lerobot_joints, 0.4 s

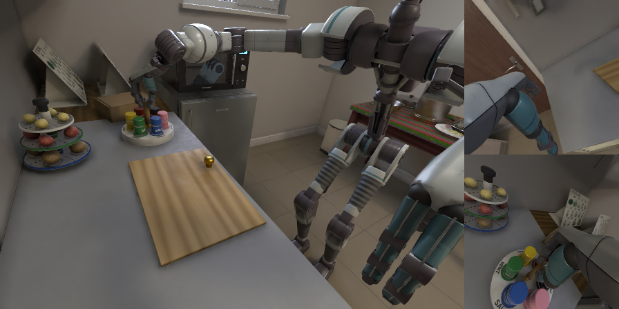R joints 92 72 -68 99 47 -85 85, 732 -586 964, 1 1 -100, 54 -84 -1, 13, tips 21 39 152, 30 73 154, 5 72 154. L joints 83 60 -42 115 56 -86 42, 721 318 1079, 0 0 -100, -100 0 0, 119, tips 22 14 152, 30 -130 154, 6 -130 154. Torso joints 452. Base. Camera 1030 312 1311, -56 -63 -53, -78 61 10
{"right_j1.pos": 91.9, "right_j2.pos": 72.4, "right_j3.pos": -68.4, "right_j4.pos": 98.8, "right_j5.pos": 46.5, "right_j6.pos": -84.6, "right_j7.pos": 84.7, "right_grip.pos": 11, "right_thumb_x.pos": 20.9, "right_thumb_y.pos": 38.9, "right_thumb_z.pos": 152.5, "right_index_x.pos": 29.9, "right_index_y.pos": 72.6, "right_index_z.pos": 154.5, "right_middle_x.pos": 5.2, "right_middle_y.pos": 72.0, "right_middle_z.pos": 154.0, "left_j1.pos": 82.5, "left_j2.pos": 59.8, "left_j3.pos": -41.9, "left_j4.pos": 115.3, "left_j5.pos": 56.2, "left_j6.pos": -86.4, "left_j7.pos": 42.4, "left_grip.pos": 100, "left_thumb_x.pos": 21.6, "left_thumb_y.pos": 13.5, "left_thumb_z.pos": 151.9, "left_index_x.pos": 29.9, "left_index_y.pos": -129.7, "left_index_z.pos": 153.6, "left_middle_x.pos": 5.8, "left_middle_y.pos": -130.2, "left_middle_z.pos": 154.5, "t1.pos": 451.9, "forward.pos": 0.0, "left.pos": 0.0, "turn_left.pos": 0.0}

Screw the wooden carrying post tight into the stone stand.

{"right_j1.pos": 92.2, "right_j2.pos": 61.6, "right_j3.pos": -64.8, "right_j4.pos": 88.7, "right_j5.pos": 45.6, "right_j6.pos": -111.8, "right_j7.pos": 115.0, "right_grip.pos": 0, "right_thumb_x.pos": 20.8, "right_thumb_y.pos": 41.9, "right_thumb_z.pos": 152.5, "right_index_x.pos": 29.9, "right_index_y.pos": 70.5, "right_index_z.pos": 154.5, "right_middle_x.pos": 5.2, "right_middle_y.pos": 71.0, "right_middle_z.pos": 154.0, "left_j1.pos": 82.5, "left_j2.pos": 60.0, "left_j3.pos": -41.8, "left_j4.pos": 115.5, "left_j5.pos": 56.3, "left_j6.pos": -86.3, "left_j7.pos": 42.5, "left_grip.pos": 100, "left_thumb_x.pos": 21.6, "left_thumb_y.pos": 13.5, "left_thumb_z.pos": 151.9, "left_index_x.pos": 29.9, "left_index_y.pos": -129.7, "left_index_z.pos": 153.6, "left_middle_x.pos": 5.8, "left_middle_y.pos": -130.2, "left_middle_z.pos": 154.5, "t1.pos": 451.9, "forward.pos": -0.1, "left.pos": 0.0, "turn_left.pos": 0.0}
